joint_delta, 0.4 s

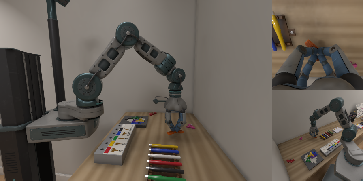R joints 47 -50 31 103 0 46 -22, 570 -101 60, 0 0 -100, 91 42 0, 8, tips 0 -12 157, 14 0 157, 0 15 158, -14 0 157. Torso joints 578. Base. Camera 291 -712 340, 14 98 -13, 99 -14 -3

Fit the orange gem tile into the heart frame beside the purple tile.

R486418403597501502495492t500510495i486500493m500483491r514500493 B500500500
